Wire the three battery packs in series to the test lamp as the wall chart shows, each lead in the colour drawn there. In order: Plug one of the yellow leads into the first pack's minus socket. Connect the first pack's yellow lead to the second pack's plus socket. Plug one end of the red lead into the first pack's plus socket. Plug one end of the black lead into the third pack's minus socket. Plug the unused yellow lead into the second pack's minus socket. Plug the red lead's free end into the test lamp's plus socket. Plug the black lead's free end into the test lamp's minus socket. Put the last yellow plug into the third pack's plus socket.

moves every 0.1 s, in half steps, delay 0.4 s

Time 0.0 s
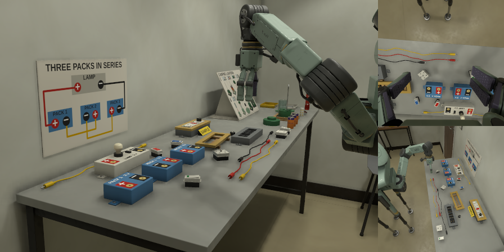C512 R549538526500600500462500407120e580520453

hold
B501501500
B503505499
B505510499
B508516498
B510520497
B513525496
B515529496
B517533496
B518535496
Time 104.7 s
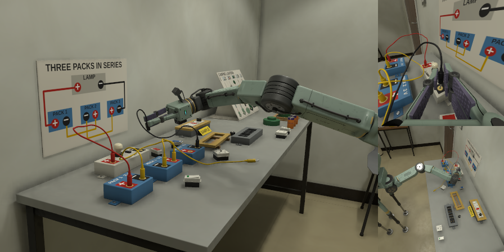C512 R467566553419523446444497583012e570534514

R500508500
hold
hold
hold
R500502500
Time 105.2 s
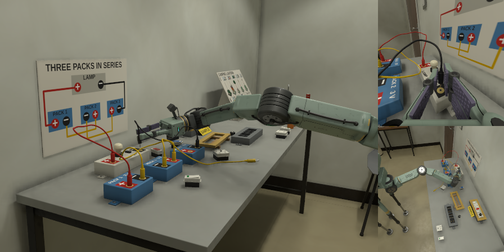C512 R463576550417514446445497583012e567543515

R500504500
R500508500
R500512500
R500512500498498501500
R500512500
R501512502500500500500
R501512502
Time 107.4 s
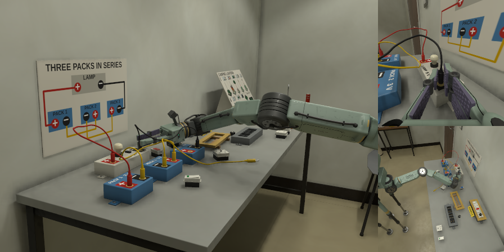C512 R463581550418513445444496583012e567547517

hold
R501500502
hold
R501502502
hold
hold
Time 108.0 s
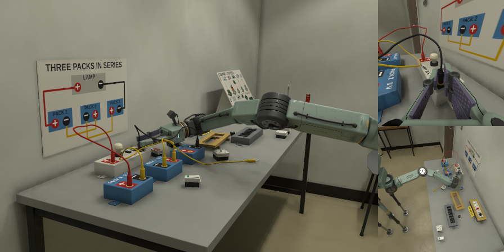C512 R463582550418514445444497583012e567547516

R500504500500502500500
R500506500
R500512500
R500516500
R500522500
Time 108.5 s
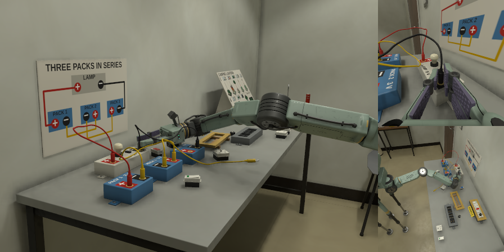C512 R463582550418512444444497583012e567547517

R500526500
R498530501
R498534501
R498504501498500501500
hold
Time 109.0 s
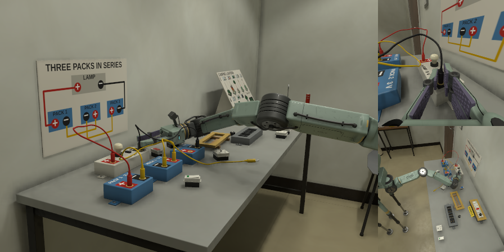C512 R463582550418511444444496583012e567548517

hold
hold
hold
hold
R497506500
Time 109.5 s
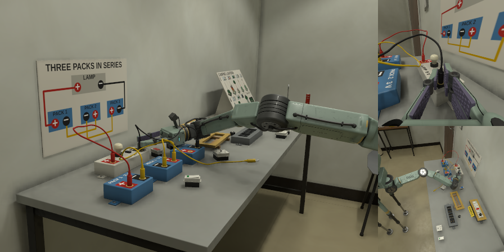C512 R463582550417508444444496583012e567548517

hold
hold
R498504501
R498500501503500498513
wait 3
R502498499
R509490506
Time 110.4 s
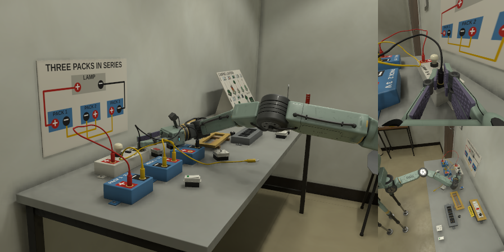C512 R463582550418509444444496583013e567548517

R520474513
R533436520502500493500
R550400527508502484500
R571396524518504471500
R583428518526506461500
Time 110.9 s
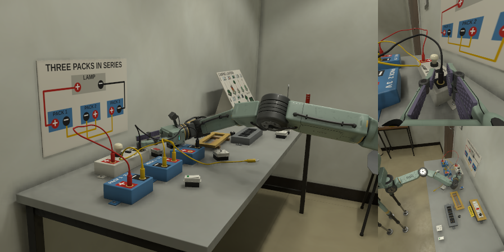C512 R463581551418510444444496583025e567547517

R600456513528510454500e515434424
R610468503528514451500e510458413
R621478495527518450500e513466400
R626488488524522452500
R632494486521524452500
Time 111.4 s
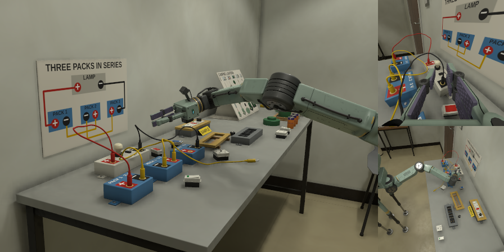C512 R478562557420530448445496583025e571529510

R632502486520524450500
R630512490517522450500
R632520493515520446500
R634530495514520445500e501524454
R629542499512518443500
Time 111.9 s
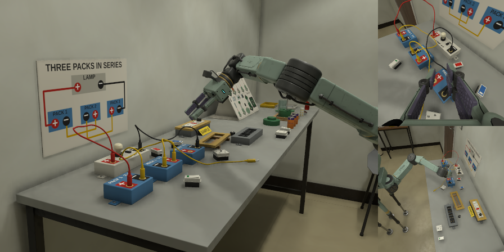C512 R511556555435571473460497592025e574520485

R622556499511518444500
R613566501509516446500
R589570499507512452500e487554480
R564570499504510459500e489548486
R533556498502506473500
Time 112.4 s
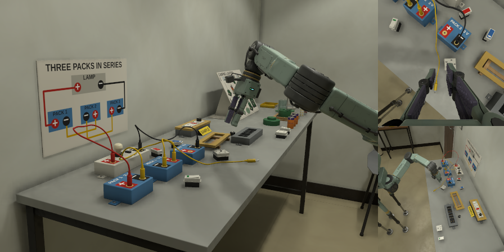C512 R545562553470595494478499597025e575525470

R509536498
R499518498502502496500
hold
R500500500
hold
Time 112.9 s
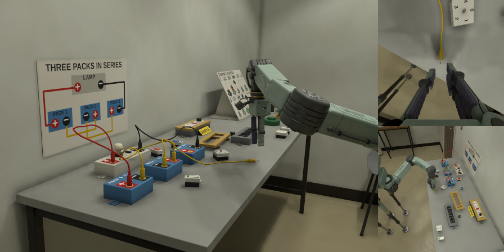C512 R565579553507600501488500599025e572538465

R500500500
R492504499e501494502
R479512498e504486499
R463526498498500501500e504484499
R454540495e500500500
R462544496e496516498
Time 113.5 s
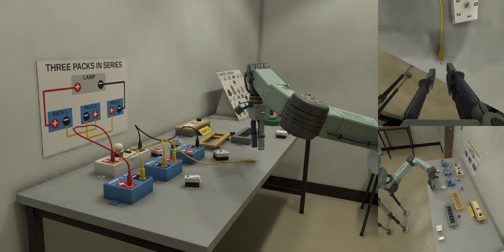C512 R565582553509600501489499599025e572540465

R480542497
R493532500
R498522501
hold
hold
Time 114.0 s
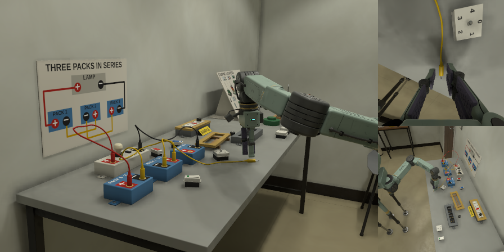C512 R556589552508600500489500599025e572540465

R500502500500500500475
hold
hold
hold
hold
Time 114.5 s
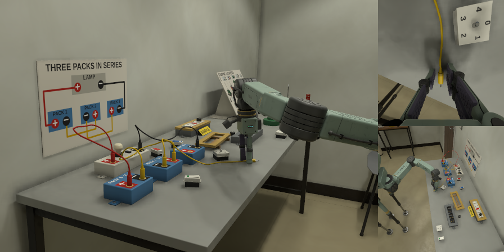C512 R555594552508600501489500599025e572542464

hold
hold
hold
hold
hold
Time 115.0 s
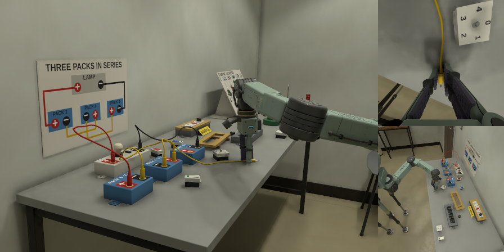C512 R555594552508600501489500599012e572542464

R499486488
R495468474
R494436452
R490410440500498503500
R478398454498496514500
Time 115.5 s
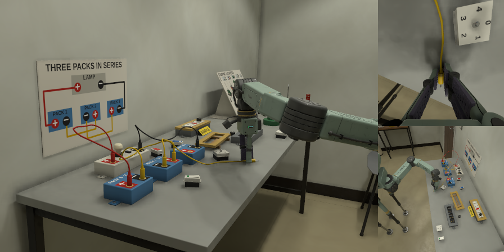C512 R555594552508600501489500599011e571542464

R465398476496496528500
R448422494493494540500
R435452504492492549500e517454512
R424468509492492556500e506472515
R426474511492492556500e495492516
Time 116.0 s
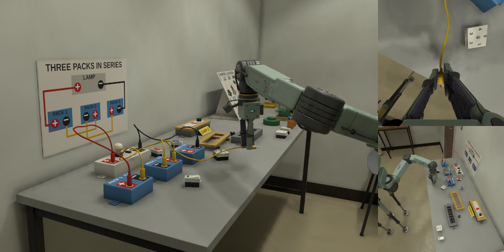C512 R552576541503600501488499599011e578533456

R428478511490492557500e493492520
R432488509489490556500e490500523
R437500510488488554500e483508528
R440508507488488554500e484504532
R444516509485490554500e484504535
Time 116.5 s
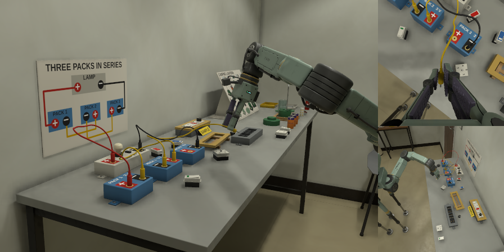C512 R535562541461592493481500598011e581523460

R448520511485494554500e475524536
R448526517485498554500e472532539
R450532520487504550500
R459542518488508541500
R470550517493510530500
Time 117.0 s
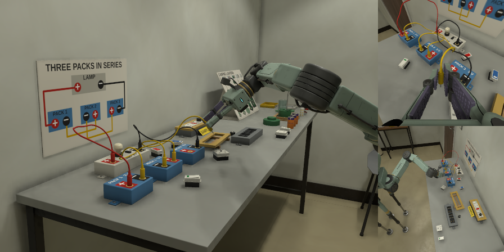C512 R519561543424561478471499596011e577523467

R484548512496506518500e489516518
R495536506e495502516
R498516501
R500506500
hold
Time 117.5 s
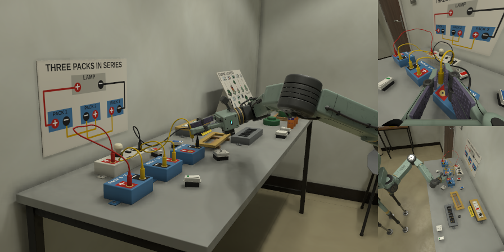C512 R507570548406524476475498597011e571530476

R500502500500502500500
hold
hold
hold
R500502500
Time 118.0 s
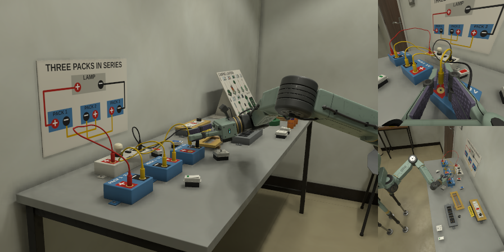C512 R506575548405521477476498597011e571531478

R500504500
R500508500
R500510500
R500512500
R501510502
R501510502
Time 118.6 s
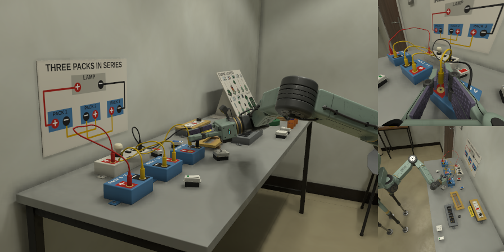C512 R506576548405521477476498597011e571531478

R501512502
R503514500
R506514501
R506516501
R506518501
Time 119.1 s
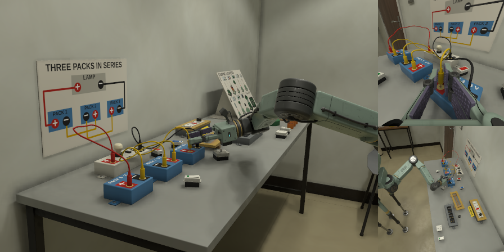C512 R506578549405520477476498597011e570533479

R504520502
R503522500
R503526500
R502528499
R500528500
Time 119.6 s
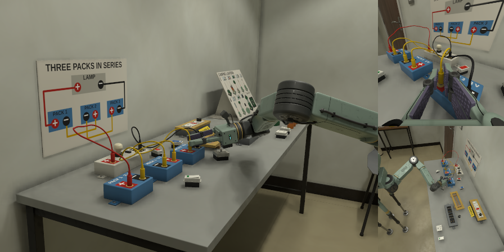C512 R507580549404519477476497597012e569534479

R500532500
R500536500
R500538500
R498504501500500497500
R498504501500500497500
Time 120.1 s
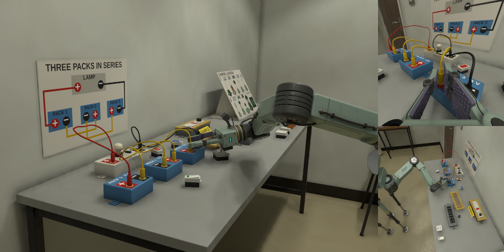C512 R507582549404517477476497597012e569536480

hold
hold
hold
hold
hold
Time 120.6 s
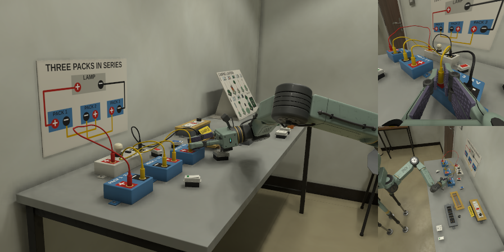C512 R507582549404517477476497597012e569536480

R498506501
hold
hold
R498504501
R498500501502500499513
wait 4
R512500503500500497500
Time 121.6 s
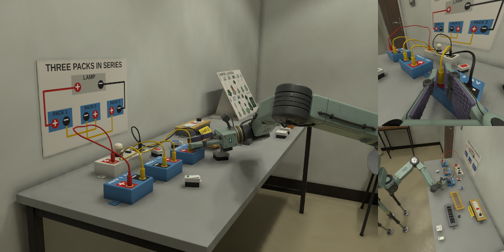C512 R507582549404517477476497597014e569536480

R526496505501500492500
R533464508505502476500
R533428508510502463500
R528406507510500460500
R522402506509500466535
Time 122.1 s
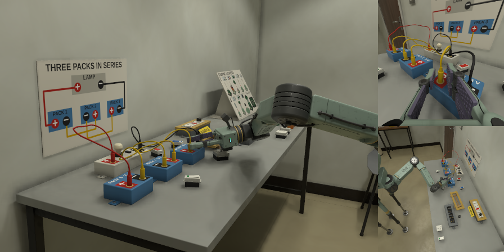C512 R508582549404518477476497597025e569536480

R523402508507502472500
R528406507506502478500
R533422508504500485500
R534440509501498492500
R529462508
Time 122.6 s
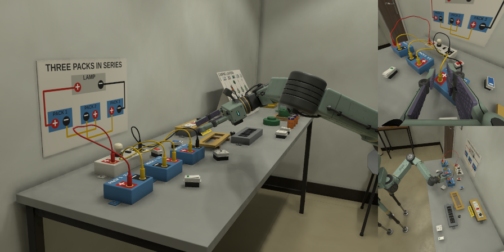C512 R516564551414546480476497597025e574527473

R519478506500500500500
R510492503
hold
hold
hold
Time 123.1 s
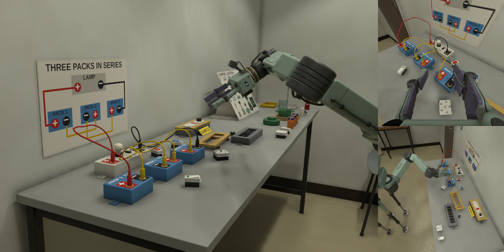C512 R524545553420557482476497597060e577519474

hold
hold
hold
hold
hold
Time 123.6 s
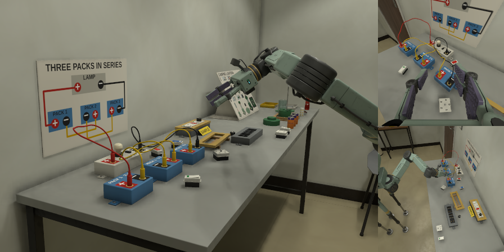C512 R525544554420557482476497597060e578518474

hold
hold
hold
hold
hold
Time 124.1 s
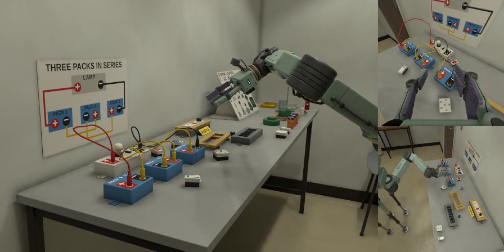C512 R525544554420557482476497597060e578518474

done
